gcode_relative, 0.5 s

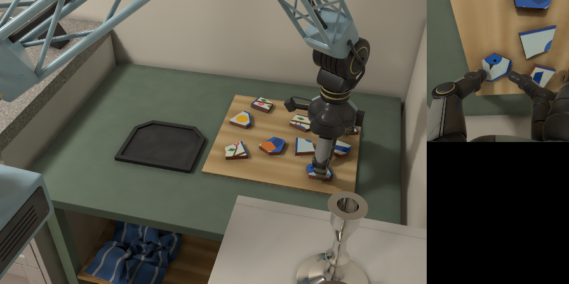R 637 -482 822, -1 0 -100, 100 -8 -1, 39, tips 0 -32 176, 30 125 157, 0 30 178, -30 124 157. Camera -246 -537 1587, 73 27 -63, 32 -95 -3

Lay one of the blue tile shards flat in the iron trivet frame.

G91 G1 X0.1 Y-0.1 Z-1.7 A0.0 B0.0 C0.0 S39.6
